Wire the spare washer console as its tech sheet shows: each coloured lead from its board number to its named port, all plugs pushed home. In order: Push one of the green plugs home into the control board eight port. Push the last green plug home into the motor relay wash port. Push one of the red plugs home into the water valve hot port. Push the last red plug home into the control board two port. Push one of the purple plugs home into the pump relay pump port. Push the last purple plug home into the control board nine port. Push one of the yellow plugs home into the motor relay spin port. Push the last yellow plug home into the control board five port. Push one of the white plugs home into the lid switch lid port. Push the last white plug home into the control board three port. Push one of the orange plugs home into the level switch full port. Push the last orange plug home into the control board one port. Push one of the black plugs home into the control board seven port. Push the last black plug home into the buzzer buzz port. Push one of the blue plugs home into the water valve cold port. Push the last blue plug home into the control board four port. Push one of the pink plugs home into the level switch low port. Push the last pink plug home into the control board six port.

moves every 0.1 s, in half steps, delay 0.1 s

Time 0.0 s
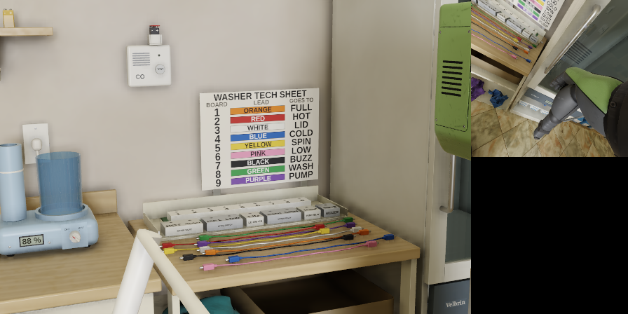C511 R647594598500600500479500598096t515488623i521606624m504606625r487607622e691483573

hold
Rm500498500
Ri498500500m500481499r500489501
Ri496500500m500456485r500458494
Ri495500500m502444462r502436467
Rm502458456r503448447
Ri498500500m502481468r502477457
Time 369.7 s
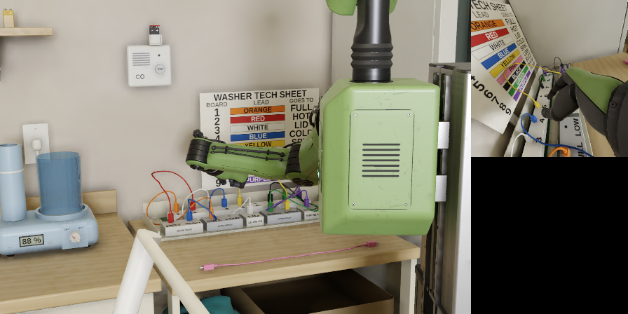C511 R492605693486563576598499519012t515528624i515567626m506543571r490540565e541580625

R460482428502462488500m500500502
R461486430502462488500m500500502
R465488430502462488500
R468492429501462490500
R472498429499462490500
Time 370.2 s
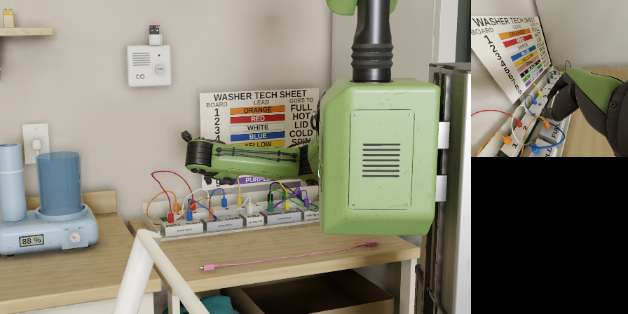C511 R481600675468564570586489550012t515528624i515567626m506543574r490540566e548580626

R474504430499462490500
R478510430497462490500
R480516430497462490500
R481522433495462489500
R484528431493462491500
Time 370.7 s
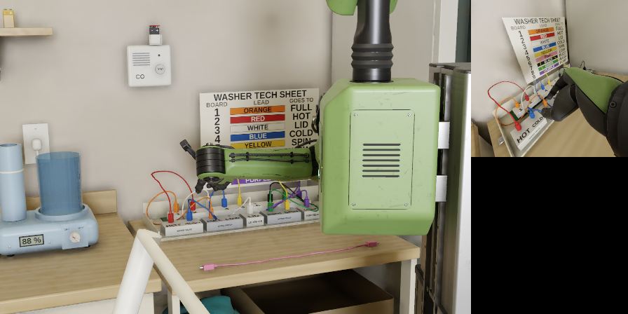C511 R475603656453569556563482575012t515528624i515567626m506543574r490540566e553579626

R485532431491464491500
R488534430491464491500
R490538428491462491500
R492540426489462490500
R492540426489464490500
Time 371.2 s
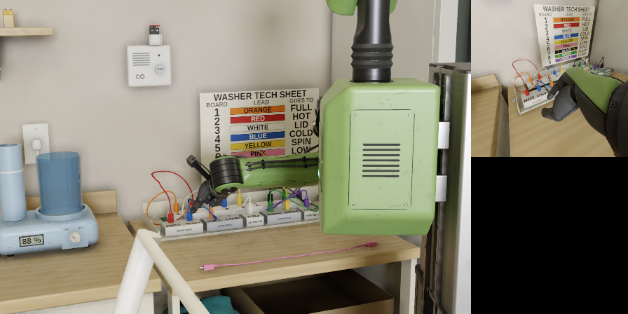C511 R472611638444576533534484593012t515528624i515567626m506543574r490540566e559581624

R492538426487464492500
R495536424489462492500
R496532427491462493500
R498526431493462495500
R499522435494462497500
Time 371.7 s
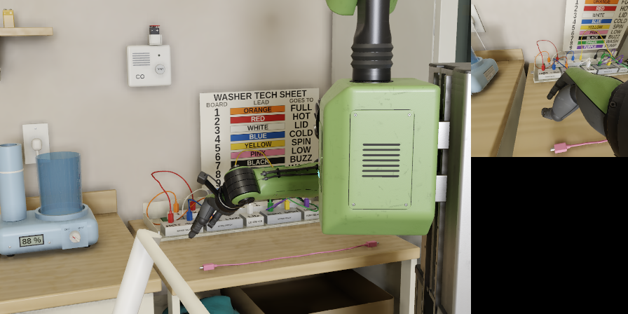C511 R470620618443582508501491600012t515528624i515567626m506543574r490540566e565585621

R504516444496460497500
R505512448499460496500
R508508455501462496500
R508506459499462494500
R509506465499468494500
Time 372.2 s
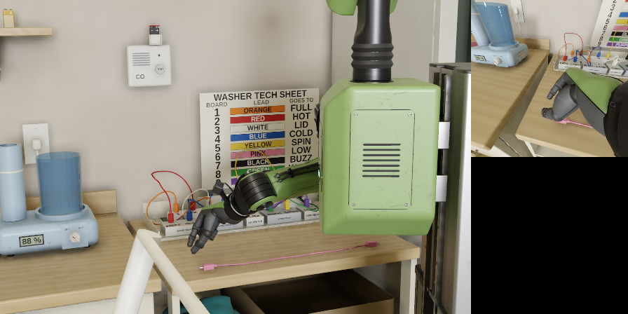C511 R472623604447584487467493594012t515528624i515567626m506543574r490540566e567571627

R508506473499478494500
R506504485499488496500
hold
hold
R500500500
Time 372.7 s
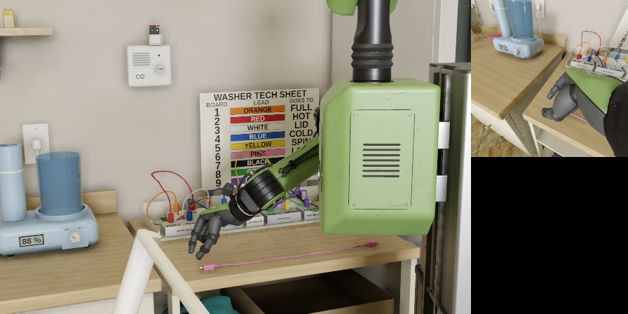C511 R473624599452585479453495588012t515528624i515567626m506543574r490540566e563563631

hold
B500500499
B500500489
B500500471
B500500454
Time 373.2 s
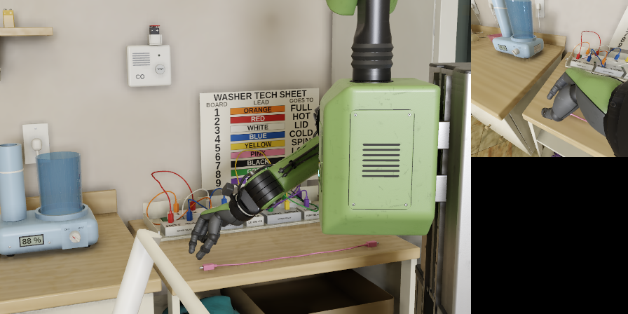C511 R475624600452585480455495589012t515528624i515567626m506543574r490540566e568563630

B500500448
R502500500500502500500 B500500456
R500500500 B500500473
R498500500500500500500
R496500498
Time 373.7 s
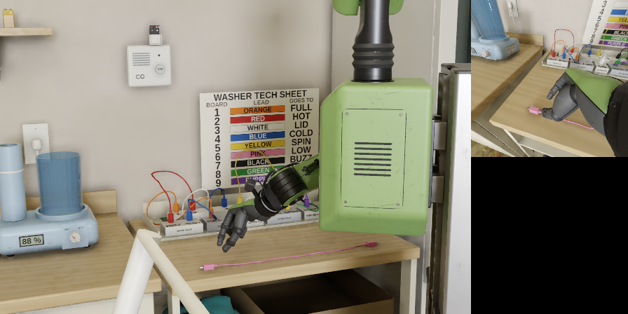C511 R490624612449585488469495595012t515528624i515567626m506543574r490540566e584563629

hold
hold
hold
hold
R498504496498502502500
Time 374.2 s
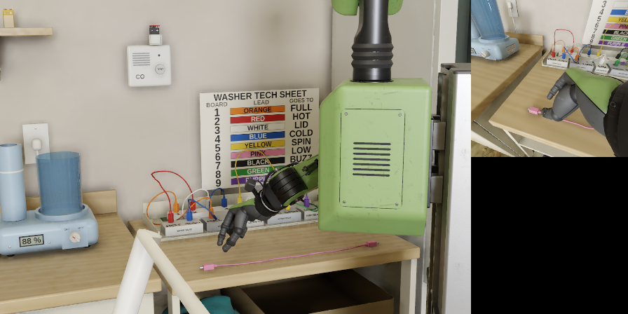C511 R489624612449585487468495595012t515528624i515567626m506543574r490540566e583564628

R496506492498504504500
R498508494498502502500
R500508500
R502518506502498496500
R502524506504498494500
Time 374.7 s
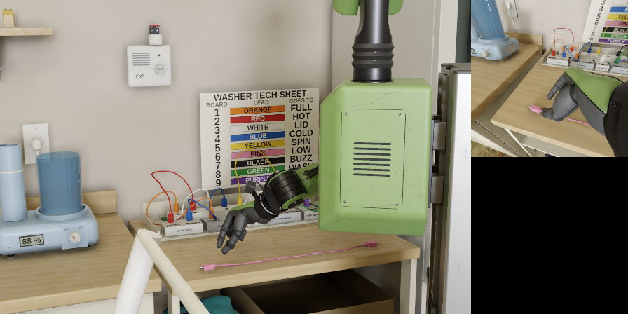C511 R489626611448585487469496595012t515528624i515567626m506543574r490540566e587573624

R502518502
hold
hold
hold
hold
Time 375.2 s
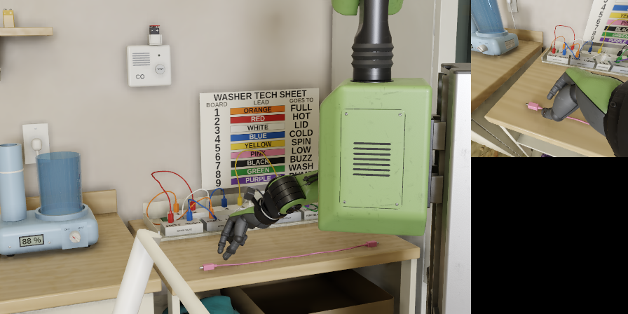C511 R489629612450586488468495595012t515528624i515567626m506543574r490540566e589578621

hold
hold
R496504500494498504500
R490508500488496508500
R480516496488498512500
R472522490492500512500
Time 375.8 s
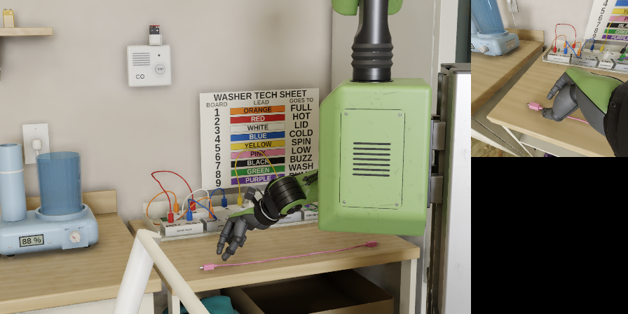C511 R488630612448583483467499594012t515528624i515567626m506543574r490540566e589577621

R472524488494500510500
R476522490498498506500
R484518494
R492514498
R498506500498500502500
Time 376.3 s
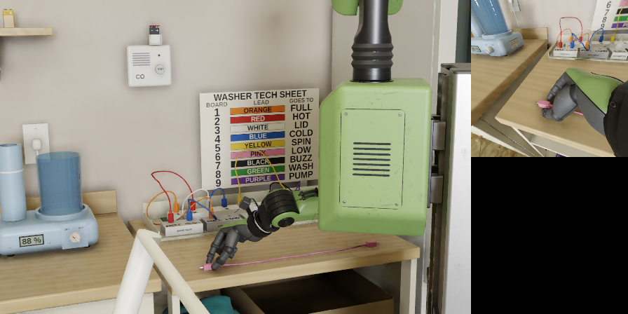C511 R482636609443579480467500594012t515528624i515567626m506543574r490540566e591593610

Ri499499500
hold
Rt499500501
R500504500t499503501i500495500
Rt500504500i501494500
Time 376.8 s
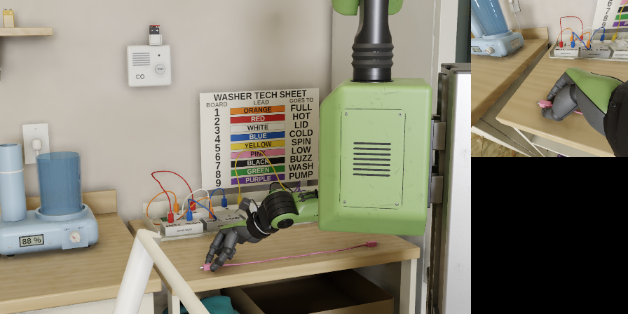C511 R482636609442579479466500594011t515528625i515566626m506543574r490540566e591593610

Rt500506500i501493500
Rt499506500i501493500
Ri501494500
Rt498506499i500493499
Rt498505498i500495498
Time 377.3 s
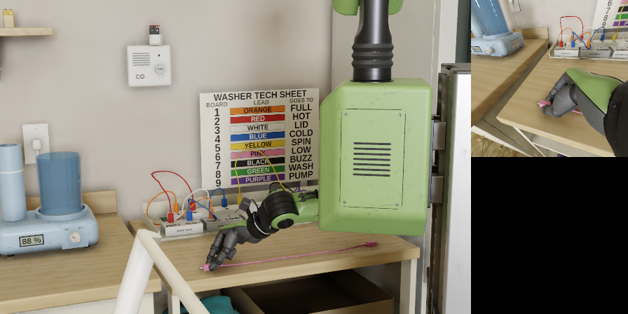C511 R482636609442579479466500594002t517533625i516558627m506543574r490540566e591593610

Rt499509497i501491497m500500498r500500499
Rt500513495i502487495m500500497r500500497
Rt500514496m500500497
Rm500500497r500500497
Rm500500497r500500497
Rm500500497
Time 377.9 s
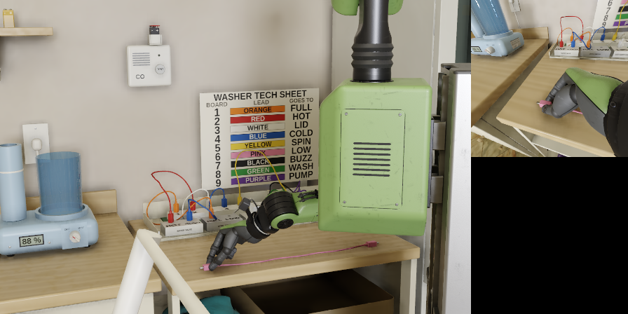C511 R481636609442579479466500594001t516534625i516557626m506544571r490540562e591593610

Rm500500497r500500497
hold
Rm500500497r500501497
R502498502e500498496
R502486502e500486496
R500470500t500511496i502489496m500500497r500501498e500472498
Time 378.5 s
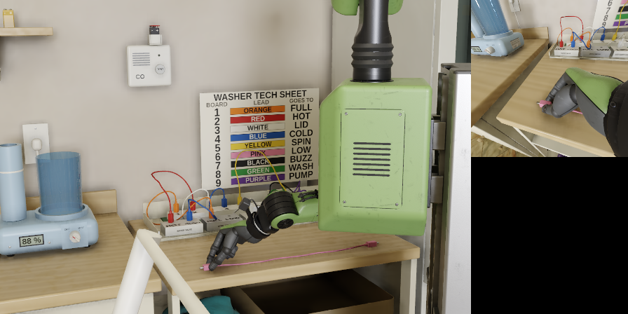C511 R482635609442579479467500594001t516534625i516557626m506544566r490541558e591591610

R500456500t500507498i501493498m500501498e498458502
R500444500t500506498i501494498m500501499r500501500e498448508
R500444500m500500502r500500502e498446508
R500448500e498450504
R500452500r500500502e500456500
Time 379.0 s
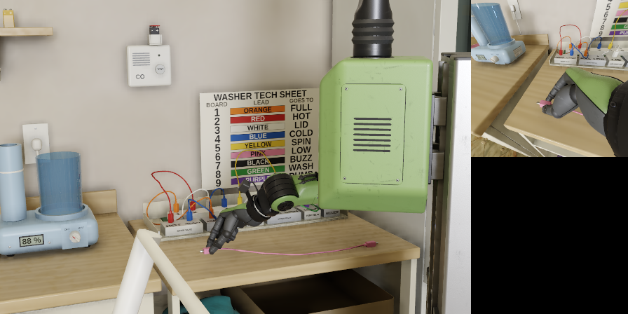C511 R482623609442579480467500594002t516534624i516557626m506545565r490542557e591579611

R500450500e500454500
R498452500e500456498
R498452500e500454500
R500452500e500454500
R500452500500500498500e500454500
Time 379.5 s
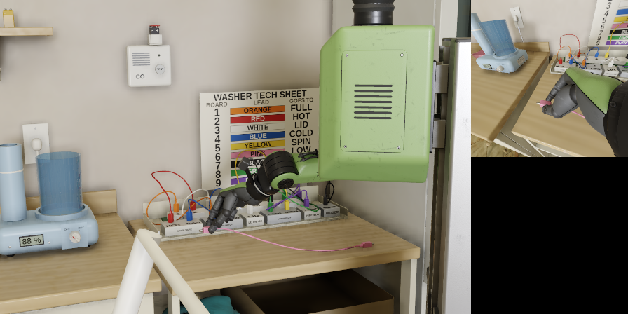C511 R482610609442579480467500594002t516534624i516557626m506544566r490542559e591566611

R500452500e500456498
R498452498e500456498
R498456498e500456498
R500462500e502462492
R500474500e502472492
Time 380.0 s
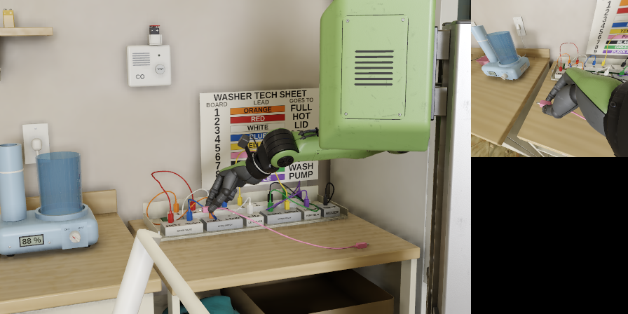C511 R482599609442579480467500594002t516534624i516557626m506544566r490542559e591555610

hold
R500498500
hold
hold
hold
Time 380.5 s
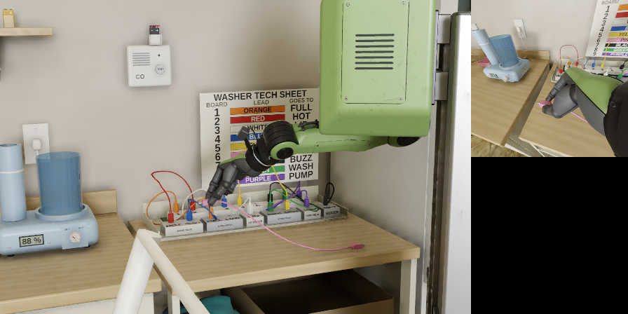C511 R482596609442579480467500594002t516534624i516557626m506544566r490542559e591553609

R498500508506496496500
R498500520514494494500
R497500534522490488500
R497502544528486484500
R495502550530486484500
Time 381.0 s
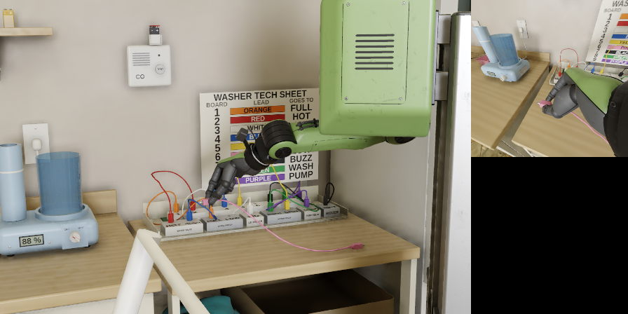C511 R482597615448585486461492592002t516534624i516557626m506544566r490542559e589551612

R495500550530486482500
R497500552532486482500t501506498m500500501
R497500552532484482500t501507498i501493498
R497500554530484482500
R497498552530486482500
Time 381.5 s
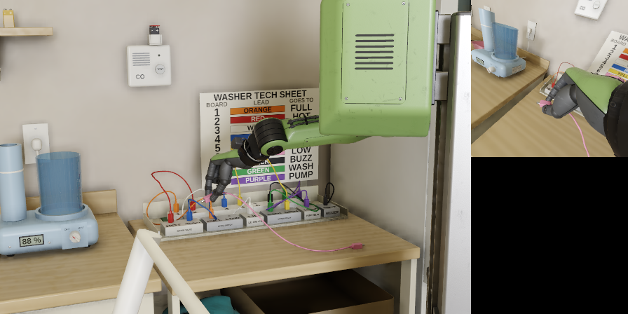C511 R481598629464593504447475581002t516534624i516557626m506544567r490542559e585548617

R497496552530486480500
R497494552530484480500
R499494554530484480500
R499494554528484480500
R499492556528486480500
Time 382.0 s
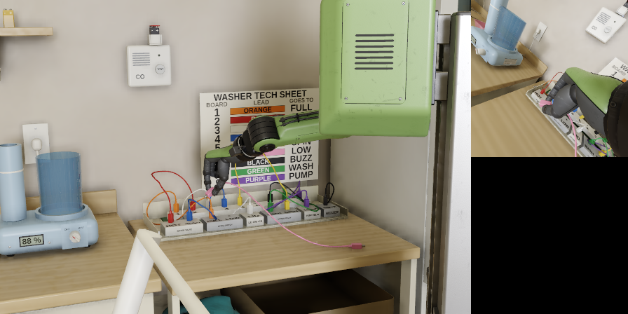C511 R482597643479594525431467565002t516534624i516557626m506544567r490542559e582545620

R499492554528486480500
R501492556528484478500
R503494556528484478500
R503494556528484478500
R503496556528484478500
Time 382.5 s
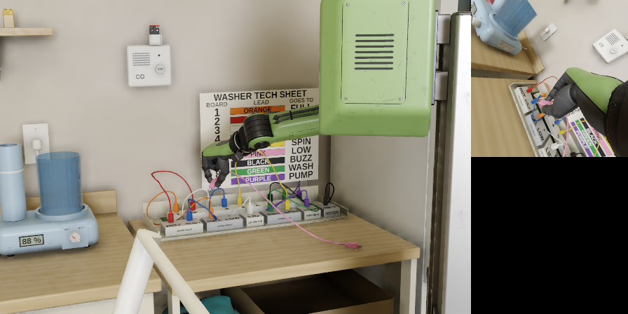C511 R483596658492589546417469546002t516534624i516557626m506544567r490542559e579543622

R507498556526484476500
R509500556526484476500
R513502558526484476500t501506499
R515506558524484476500
R517510558524484476500
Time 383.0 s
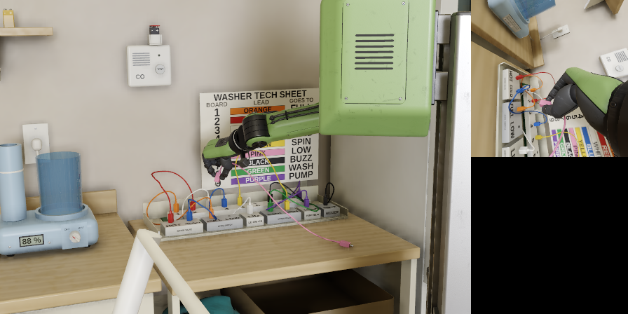C511 R486595674502576564406480527002t517533625i516557626m506544567r490542559e577543623

R517514558524484476500t500507498
R521524556524482476500
R523540554520480476500
R517568540514484482500
R510590522506488490500
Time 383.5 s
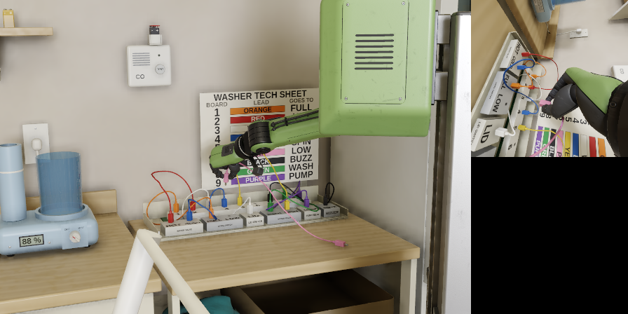C511 R491602689505562578400497509002t517534625i516557626m506544567r490542559e574548620

R502586506500492496500
R498562498t499508498i501492497
R496532496t500509498i502490497m500500498r500500499
R500510498500500500500t499506498i501493498m500500499
Ri501494498
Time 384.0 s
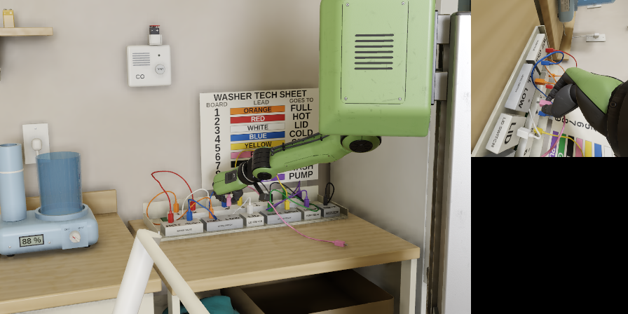C511 R491618690504562579400500504002t517534625i516557626m506544566r490542558e569558614

Rm500500501r500500501
R500500498
hold
hold
hold
R500508500502498498500
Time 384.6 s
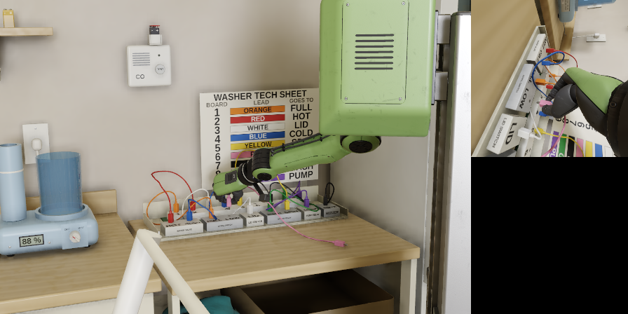C511 R491618690504562579400500504002t516533624i516557626m506544566r490542559e569558614

R498516498504494496500
R498520498
R498516498
R500514500
R500512500
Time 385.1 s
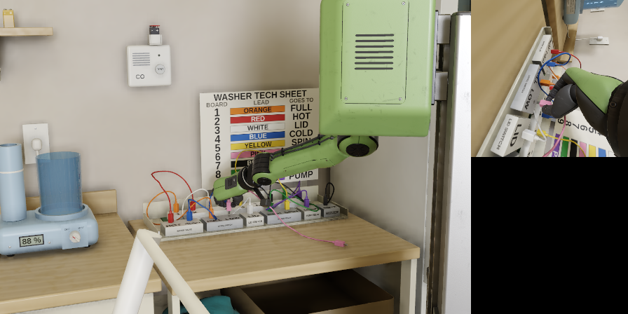C511 R491622690503560580400502502002t516533624i516557626m506544566r490542559e566560612

R502510500
R502508500
R502506500500498500500
Rt501507499i501492498
Rt502509498i501491497m500500499r500500499
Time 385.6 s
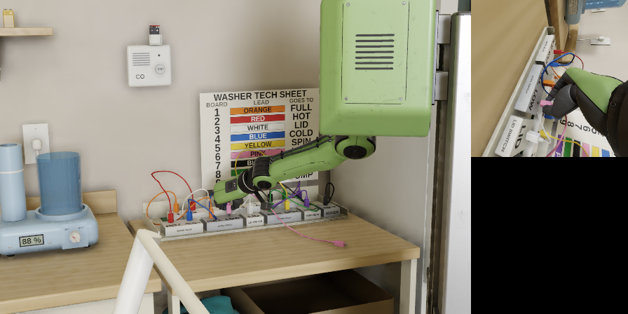C511 R491624690502560580400502501002t515534624i516557626m506544567r490542559e566561612

Rt503510498i502490497m500500498r500500498
Rt503511497i502489496m500500497r500501498
Rt503512497i502488496r500501498
Rt503512496i502487495
hold
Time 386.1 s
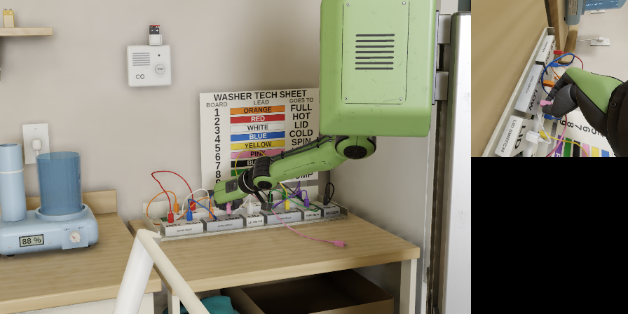C511 R491624690502560580400502501001t516534625i516557626m507544564r490543557e566561612

Rt503516495i503484494
R504508502t504526489i505475488m500500501r500499501
R506512502t505535483i507467482
R508514502m500501500r500500499
R508514502i507466481m500501499r500501499
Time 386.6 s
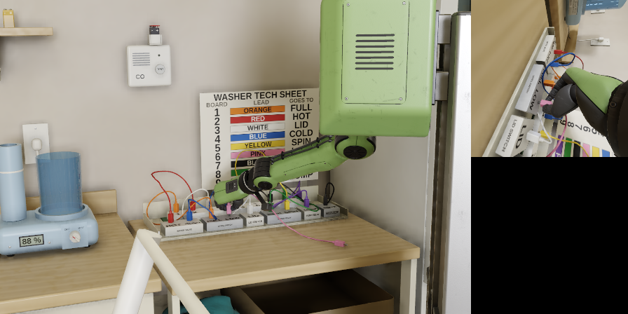C511 R491624690501560580400502500000t515536624i516557626m507544564r490542557e565561611

R508514502t506533484
Rm500500499
hold
hold
R510518504
R510520506498502498500
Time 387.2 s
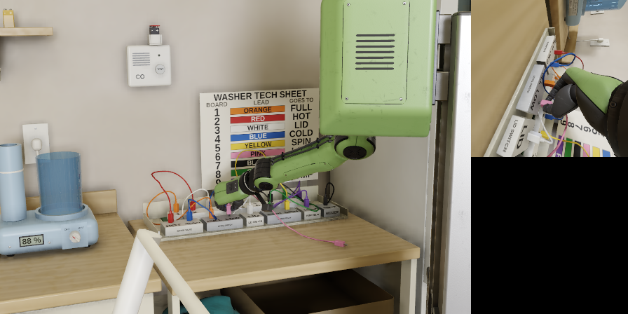C511 R491624690501560580400501500000t515536624i516557626m507545563r490543556e565561611

R512522506
R512522506
R512522500
R512522496498500496500
R512520500
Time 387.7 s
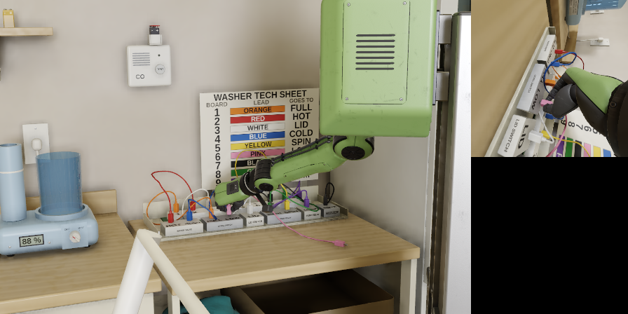C511 R491625690500560580400501500000t515536624i516557626m507545563r490543556e565561611

R512520506498502498500
hold
hold
hold
Rt508532484
hold
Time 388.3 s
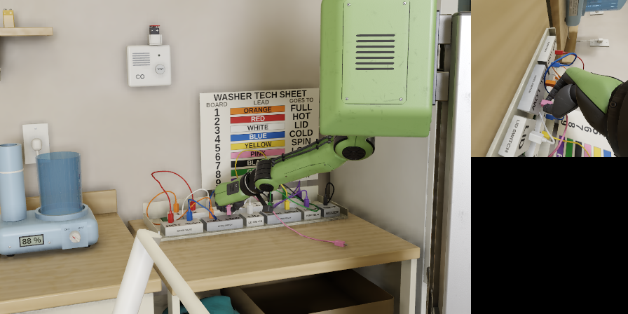C511 R491625690500560580400501500000t515536624i516557626m507545563r490543556e565562611

hold
R514522504
R514524506498504496500
R514524508
R514526506t504532484
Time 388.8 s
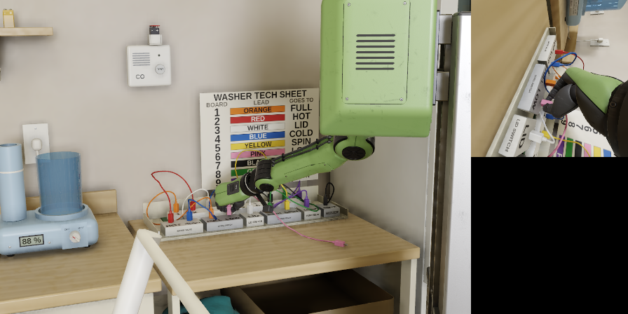C511 R492625690501560580400501500000t515536624i516557626m507545563r490543556e564562611

R514526502
R514526498498500498500
hold
R512518504
R512516504498504496500
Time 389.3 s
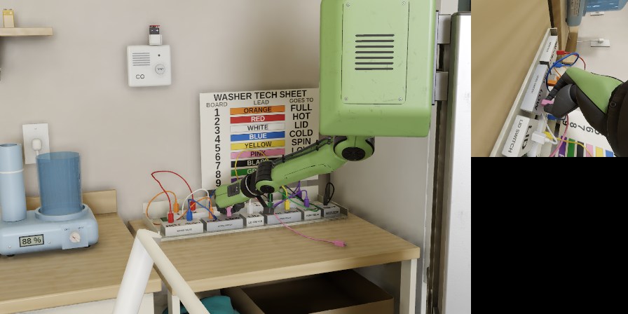C511 R492626690500560580400500499000t514537623i516558626m507545563r490543556e564562611

hold
hold
hold
hold
R508510504500500498500t502517494i503481493
R504504504502498498500t500501500i500499500
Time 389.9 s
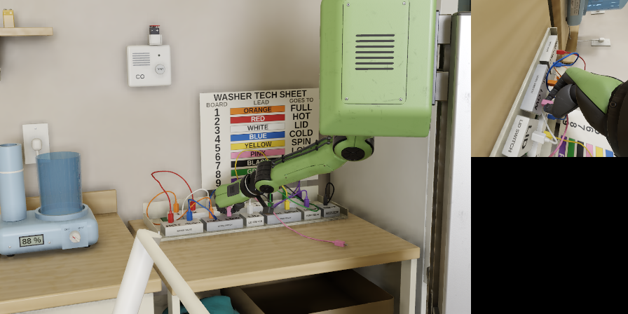C511 R492626690500560580400501500000t514537623i516558626m507545563r490543556e564562611

R500498504t500499500i500501500
R498494502500498500500t500498500i500503500
R500482494502494500500t500497499i500503499
R504470482504488500500t500493500i499507499m500500502r500499502
R505456468504480500500t500493500i499506499m500498506r500498506
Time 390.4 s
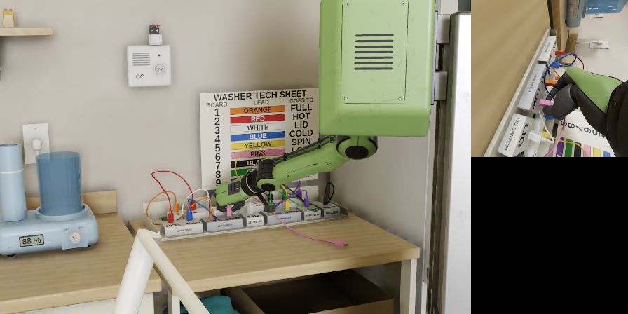C511 R492623689497559581400501495007t514532623i515563626m507545563r490543556e569560612

R507446458504474498500t501496501i500503500m500499504r500497507
R507434448502470494500m500499507r500498506
R503430442500466492500i500499500r500499504
R499446444496470490500m500500505r500500503
R497466456496478492500
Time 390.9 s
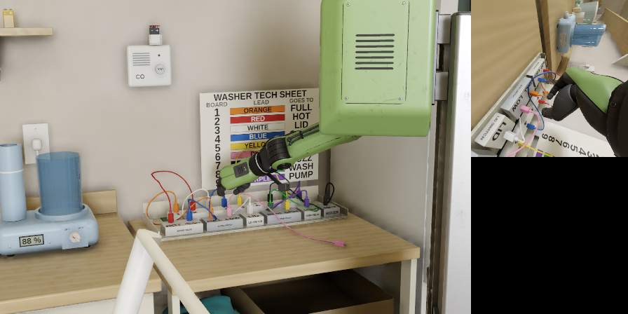C511 R492608676479559578405506469011t515528624i515566625m507543572r490540565e583540622

R498484474m499500502
R500494490498496498500
hold
Rm500500501
hold
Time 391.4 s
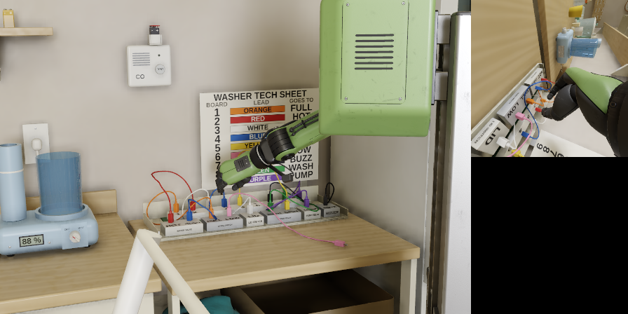C511 R492606673476561576407508464011t515528624i515566625m506543574r490540566e583535625

hold
R500496500
R500482500e500484498
R500468500e500470498
R500460498e500464498
R500470498e500472498
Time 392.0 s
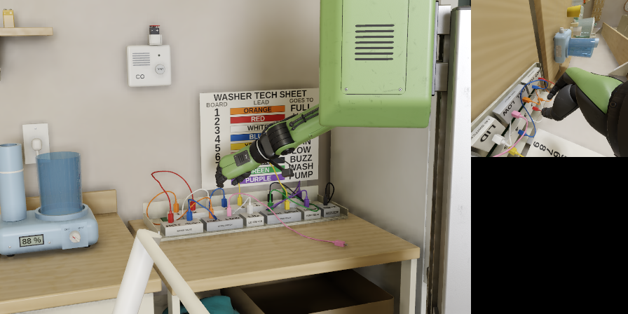C511 R492600673476561576407508465011t515528624i515566625m506543574r490540566e583529625

R500484500e500486498
hold
R500500500
hold
hold
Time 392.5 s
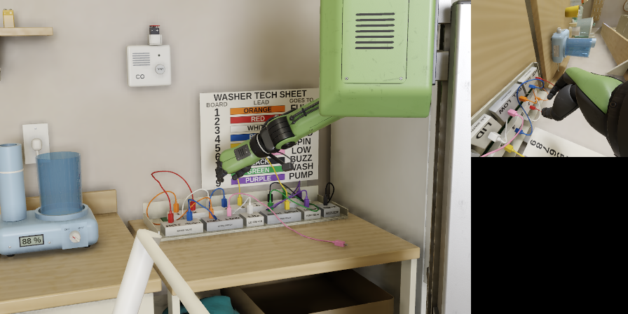C511 R492598673476561576407508465011t515528624i515566625m506543574r490540566e583527625

hold
R500500500502500500500
hold
hold
hold
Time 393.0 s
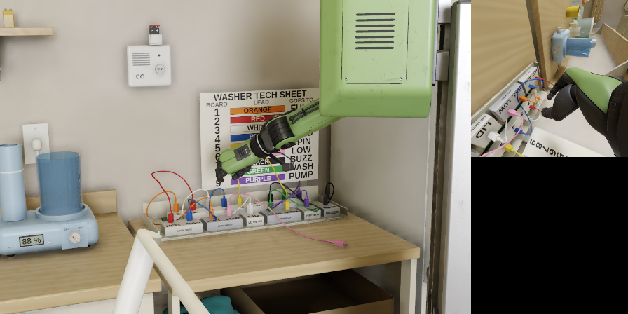C511 R492598673477560576407509465011t515528624i515566625m506543574r490540566e583528624

R504500500498516498500
R512500498496530496500
R516500496496538496500
R520500498496540496500
R524502498496540496500
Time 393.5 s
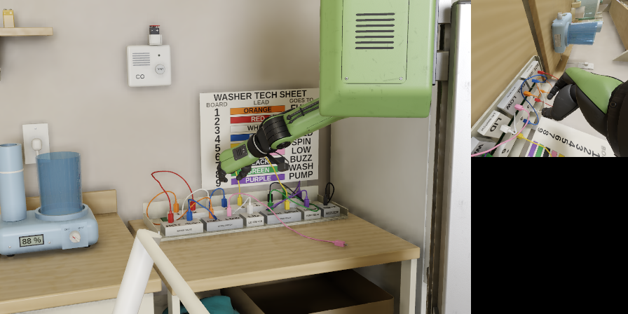C511 R496599673497563578401510488011t515528624i515566625m506543574r490540566e583530623

R526502496496540498500
R528504496496538498500
R528506496496538498500
R530508496496538496500
R532508494496540496500
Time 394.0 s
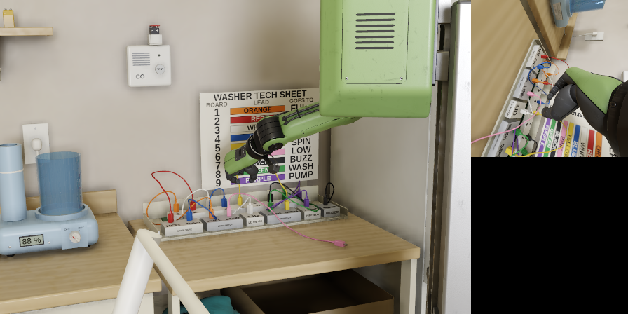C511 R504600672524565572403512522011t515528624i515566625m506543574r490540566e583536620

R534510493496540496500
R536512491496540498500
R536514491496538498500
R538514493496538496500
R538516493496538496500
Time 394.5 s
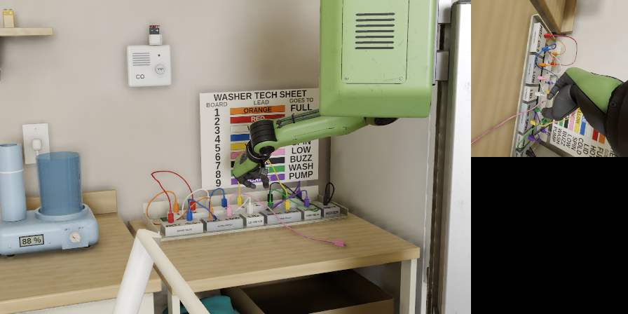C511 R514604669549567556417516553011t515528624i515566625m506543574r490540566e580544616

R536516491496540496500
R536516489496538496500
R538518489496538496500
R540518489496540496500
R538518489496540496500
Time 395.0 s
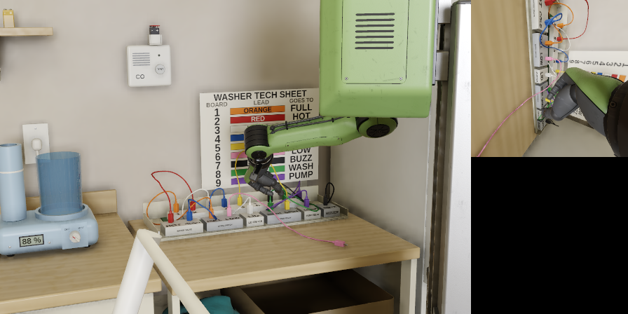C511 R525609666566567533440521577011t515528624i515566625m506543574r490540566e576550612

R538518489498538494500
R536518487498538494500
R536518485498538494500
R536518485500538494500
R536520485500538494500
